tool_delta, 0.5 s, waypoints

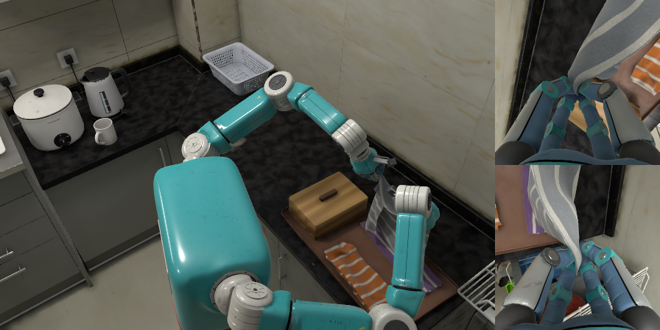R 410 971 765, 40 84 37, 91 -33 -24, 0, tips 0 -3 123, 7 0 125, 0 8 128, -5 0 127. L 312 968 943, 46 88 15, 18 8 -98, 0, tips 0 6 123, 5 0 121, 0 -5 124, -5 0 127. Base. Camera 1259, -5 69 72, 100 7 0

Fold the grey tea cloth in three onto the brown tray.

R499501500t500533467i455500446m500447437r553500438 L498500499508527514500t500466468i460500453m500542447r548500442 B500500499
